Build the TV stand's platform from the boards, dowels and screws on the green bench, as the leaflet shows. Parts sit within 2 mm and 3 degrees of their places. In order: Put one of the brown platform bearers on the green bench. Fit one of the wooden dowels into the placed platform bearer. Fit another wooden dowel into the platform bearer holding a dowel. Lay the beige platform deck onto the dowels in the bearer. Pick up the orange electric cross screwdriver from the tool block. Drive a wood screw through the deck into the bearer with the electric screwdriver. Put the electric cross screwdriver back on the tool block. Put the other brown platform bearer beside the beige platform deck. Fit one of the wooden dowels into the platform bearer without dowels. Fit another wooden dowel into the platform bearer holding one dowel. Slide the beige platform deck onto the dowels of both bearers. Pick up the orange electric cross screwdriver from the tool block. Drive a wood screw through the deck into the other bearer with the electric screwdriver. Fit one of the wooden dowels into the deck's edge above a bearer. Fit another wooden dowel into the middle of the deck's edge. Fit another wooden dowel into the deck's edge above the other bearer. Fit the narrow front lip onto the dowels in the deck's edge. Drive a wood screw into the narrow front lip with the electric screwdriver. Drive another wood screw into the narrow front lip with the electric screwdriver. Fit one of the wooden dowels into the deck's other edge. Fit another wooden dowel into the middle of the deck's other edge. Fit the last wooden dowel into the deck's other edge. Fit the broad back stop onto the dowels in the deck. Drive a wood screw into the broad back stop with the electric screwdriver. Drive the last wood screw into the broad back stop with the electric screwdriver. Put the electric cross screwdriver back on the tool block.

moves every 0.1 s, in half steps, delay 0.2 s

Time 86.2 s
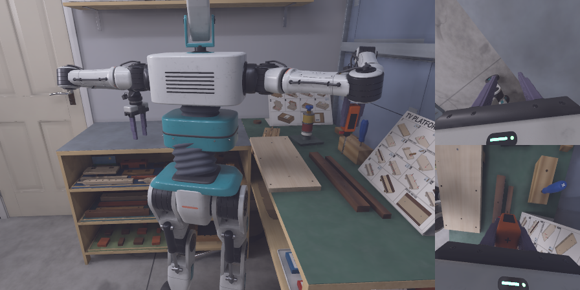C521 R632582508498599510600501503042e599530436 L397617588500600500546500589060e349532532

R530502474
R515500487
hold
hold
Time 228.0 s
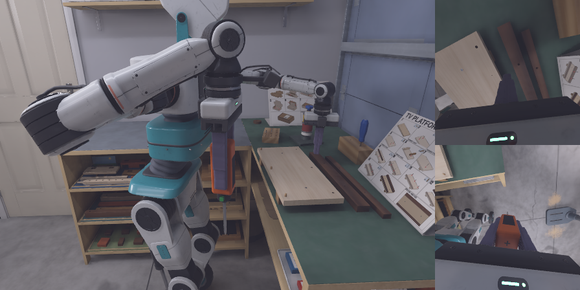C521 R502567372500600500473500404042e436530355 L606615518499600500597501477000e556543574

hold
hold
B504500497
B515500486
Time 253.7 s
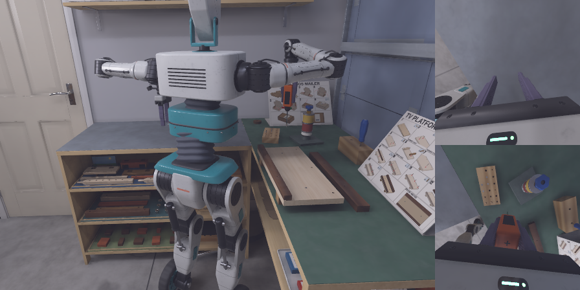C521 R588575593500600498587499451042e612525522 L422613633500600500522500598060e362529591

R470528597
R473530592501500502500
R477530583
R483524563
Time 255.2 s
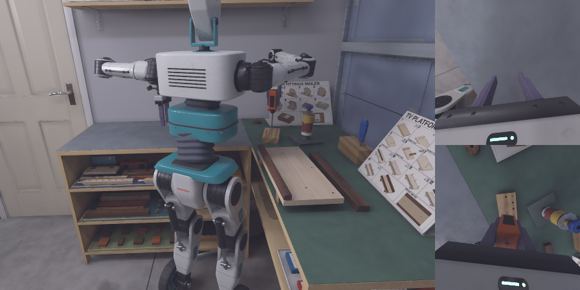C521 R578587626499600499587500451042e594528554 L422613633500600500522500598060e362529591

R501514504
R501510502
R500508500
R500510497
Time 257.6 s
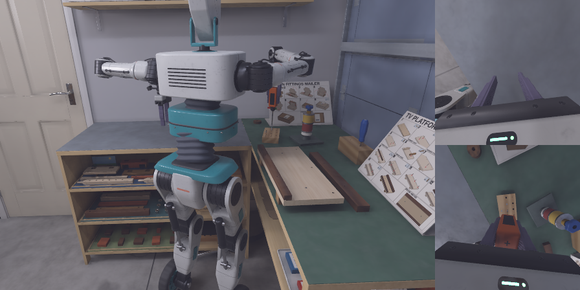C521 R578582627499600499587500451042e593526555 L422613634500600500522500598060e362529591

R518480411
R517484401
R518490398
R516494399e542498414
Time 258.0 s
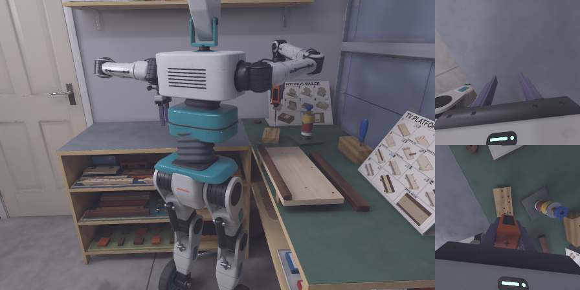C521 R580575615500600499587500451042e602524545 L422613633500600500522500598060e362529591

R518494398
R518490398
R518484398
R517480401
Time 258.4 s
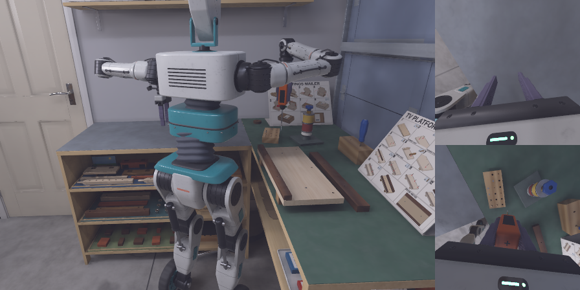C521 R584574593500600499587500451042e611524525 L422613633500600500522500598060e362529591

R515476408
R513474417
R510480438
R507486459
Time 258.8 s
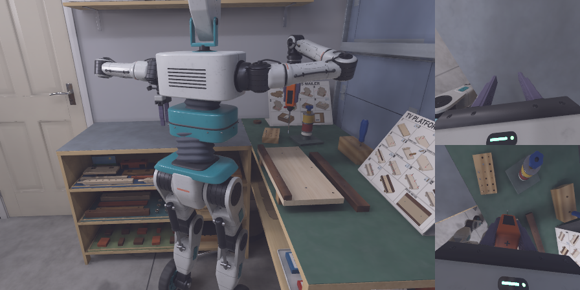C521 R588570572499600499587500451042e615525506 L422613633500600500522500598060e362529591

R504492480
hold
hold
R500498500
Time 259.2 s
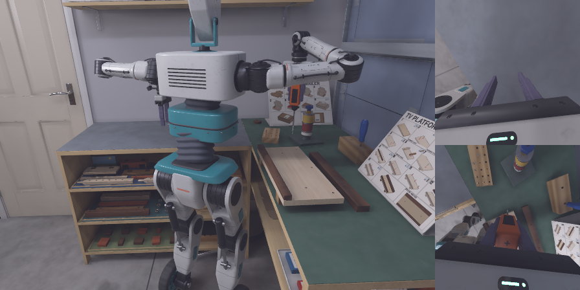C521 R590567562499600499587500451042e615525497 L422613633500600500522500598060e362529591

hold
B494500497
B483500492
B471500486
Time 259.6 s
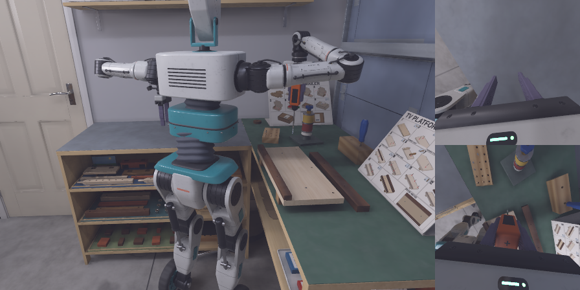C521 R590567562499600498587500451042e615525497 L422613633500600500522500598060e362529591

B460501480
B451501476
L500500500 B444501472
B439502470
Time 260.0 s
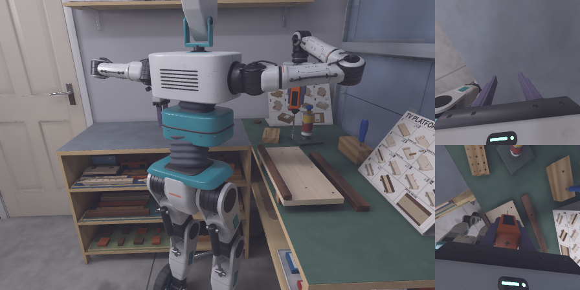C521 R585567544499600498585500447042e609525482 L421613624500600500526500596060e359529586

B436502468
R499496498 B435502467
B437502468
B440502470
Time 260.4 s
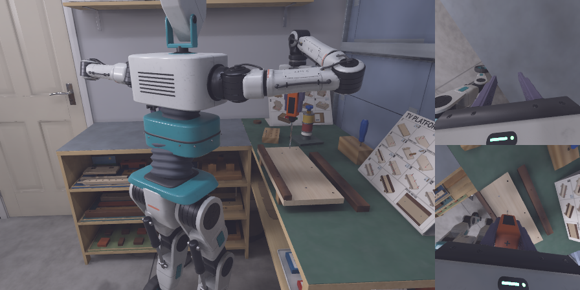C521 R573567511499600499579500439042e592525447 L417613606500600500535500594060e353529574

B446502473
B453501477
B463501481
R501500504 L500500500 B473500486
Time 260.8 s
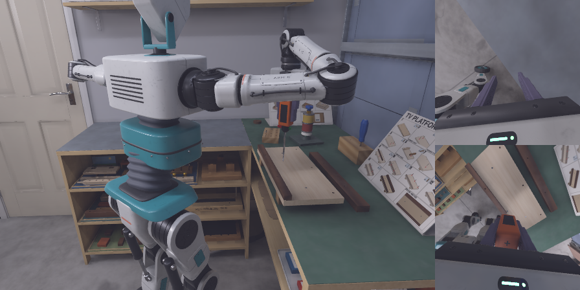C521 R559567481499600499574500432042e571525414 L412613589500600500543500590060e345529563

R501500504 B485500492
hold
hold
R501510502 B500500500
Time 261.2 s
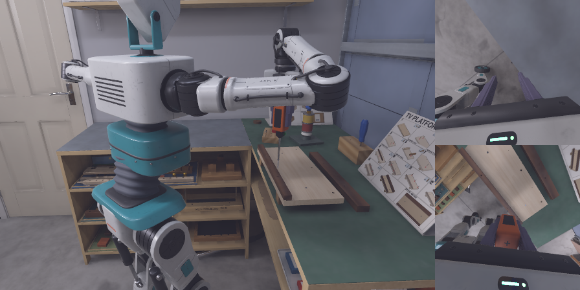C521 R553567469499600499571500430042e560525400 L409613582500600500547500588060e340529558

R497518500
R496520498
R498516501
R500510500
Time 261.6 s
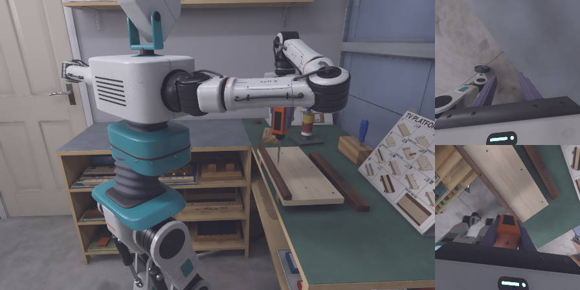C521 R553570469499600499571500430042e560526399 L410613582500600500547500588060e341529558

R500502500
hold
hold
hold
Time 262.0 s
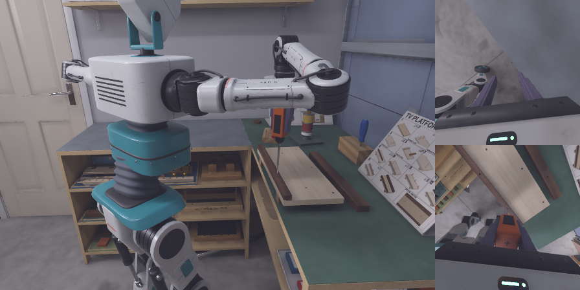C521 R553572469499600499571500430042e560527399 L410613582500600500547500588060e341529558

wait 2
R504508505
R508518509
R505518509
R503514503
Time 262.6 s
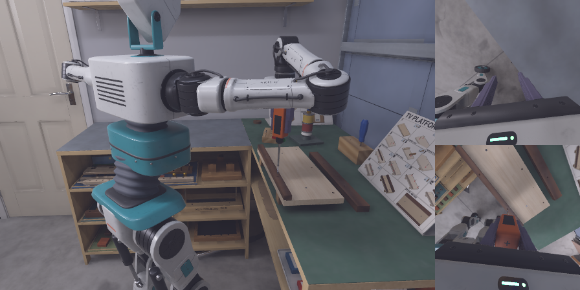C521 R553573470499600499571500430042e560527399 L410613582500600500547500588060e340529558

R500514500
R500518500
R500518500
R500516500
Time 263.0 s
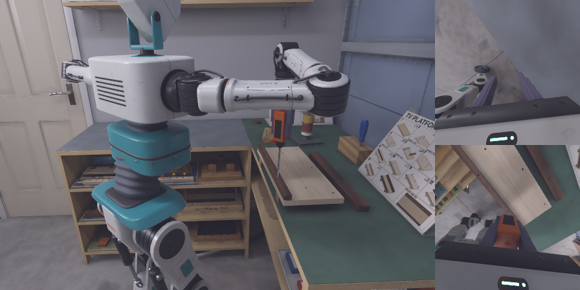C521 R554577471499600499571500430042e560528399 L410613582500600500547500588060e340529558

R500510500
hold
hold
hold
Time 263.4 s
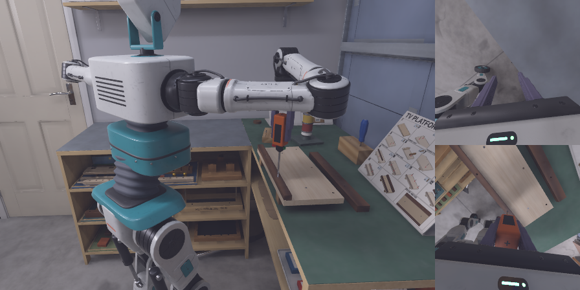C521 R554581471499600499571500430042e560529399 L410613583500600500547500588060e340529558

R500502500
R500506500
R498508501
R500510500
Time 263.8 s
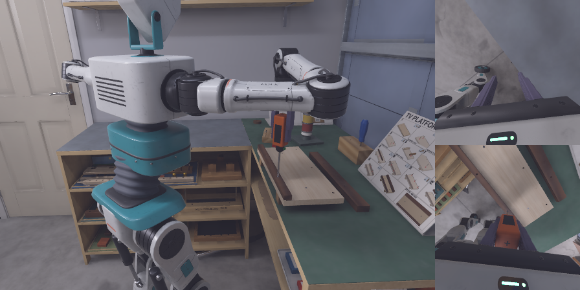C521 R554581471499600499571500430042e560529398 L410613583500600500547500588060e340529558

R500512500
R500516500
R500518500
hold
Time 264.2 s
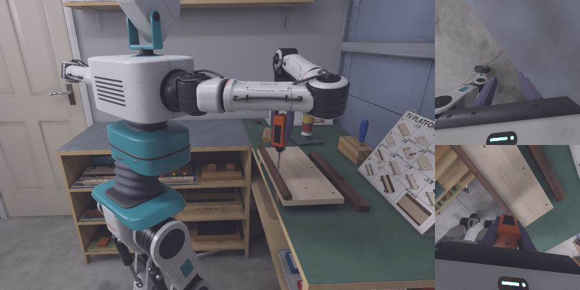C521 R554581471499600499571500430042e560529399 L409613582500600500547500588060e340529558

R502520499
hold
hold
hold
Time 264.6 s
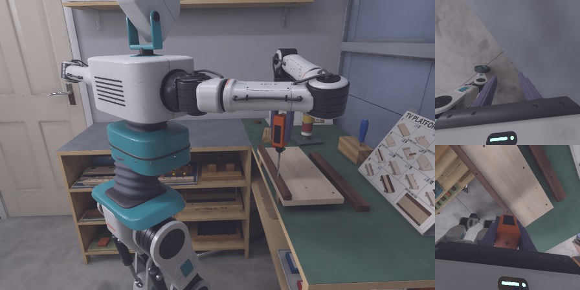C521 R554581471499600498572500430042e560529399 L409613582500600500547500588060e341529558

R501518502
R501518502
hold
R500518500
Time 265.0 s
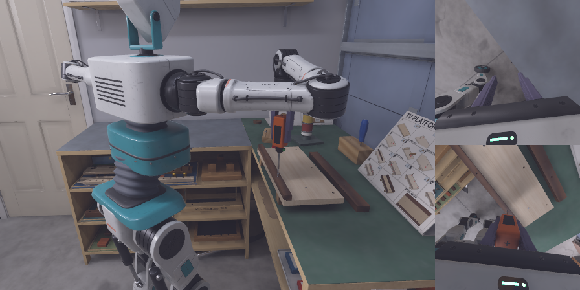C521 R554582471499600498572499430042e560530399 L409613582500600500547500588060e341529558

hold
hold
R501518502
hold
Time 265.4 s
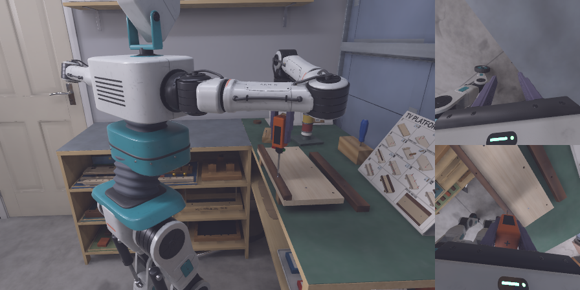C521 R554582471499600498572499430042e560530399 L409613582500600500547500588060e341529558

hold
hold
hold
R500516500
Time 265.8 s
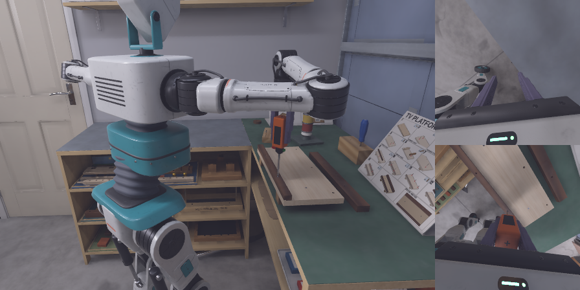C521 R554582471499600498572499430042e560530399 L409613582500600500547500588060e340529558

hold
R501516502
R501516502
hold
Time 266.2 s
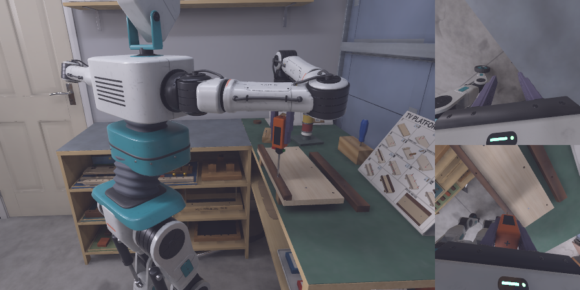C521 R554583471499600498572499430042e560530399 L409613582500600500547500588060e340529558

R500518500
hold
hold
hold
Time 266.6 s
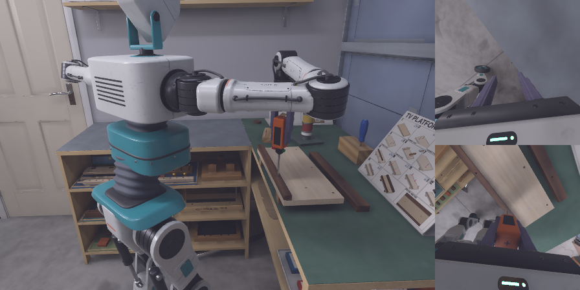C521 R554583471499600498572499430042e560530399 L409613582500600500547500588060e340529558

hold
R501518502
hold
hold
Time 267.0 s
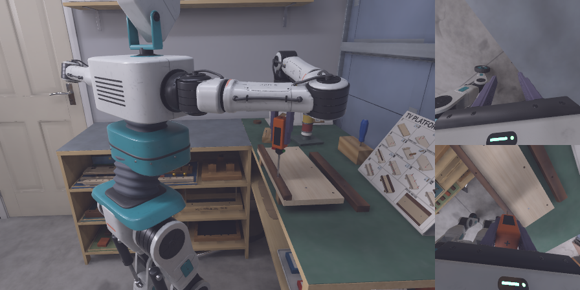C521 R554583471499600498572499431042e560530399 L409613582500600500547500588060e340529558

hold
R500518500
hold
hold
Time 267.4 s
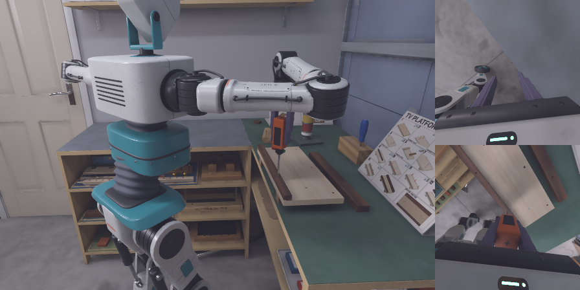C521 R554583471499600498572499431042e560530399 L409613582500600500547500588060e340529558

R501518502
hold
hold
R500518500
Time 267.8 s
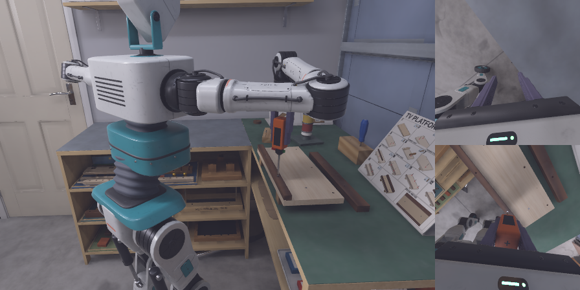C521 R554584471499600498572499431042e560530399 L409613582500600500547500588060e340529558

hold
R501518502
hold
R501520502
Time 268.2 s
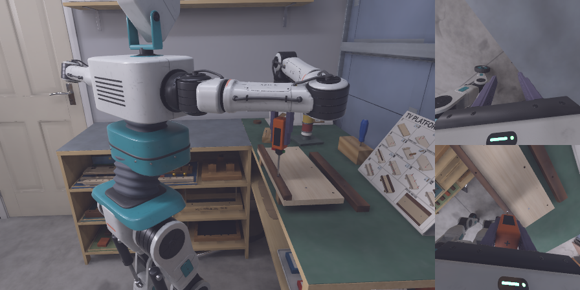C521 R553584471499600498572499431042e560530398 L409613582500600500547500588060e340529558

hold
hold
hold
hold
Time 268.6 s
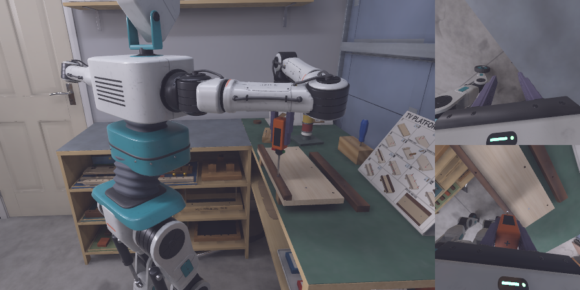C521 R554584471499600498572499431042e560530399 L409613582500600500547500588060e340529558

R500520500
hold
hold
R503520500
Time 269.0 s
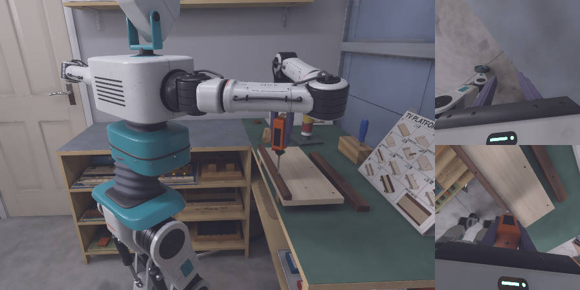C521 R553584471499600498572499431042e560530399 L409613582500600500547500588060e340529558

hold
hold
R501520502
hold
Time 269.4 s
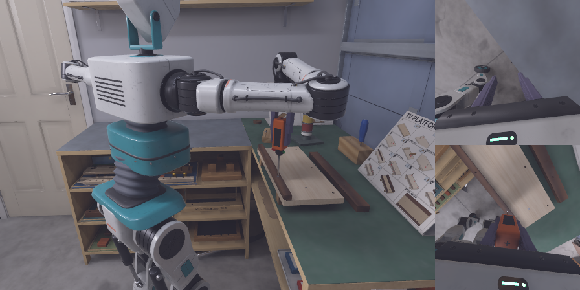C521 R554584471499600498572499431042e560530398 L409613582500600500547500588060e340529558

R500520500
hold
hold
R503522500
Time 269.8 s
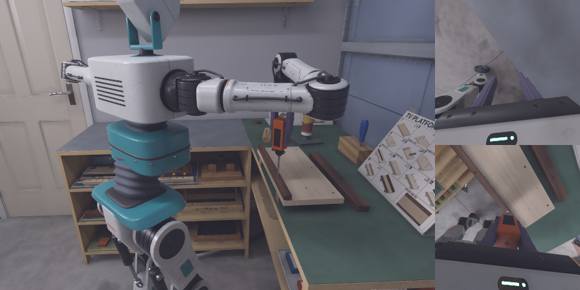C521 R553584471499600498572499431042e560530399 L409613582500600500547500588060e340529558

hold
hold
hold
hold
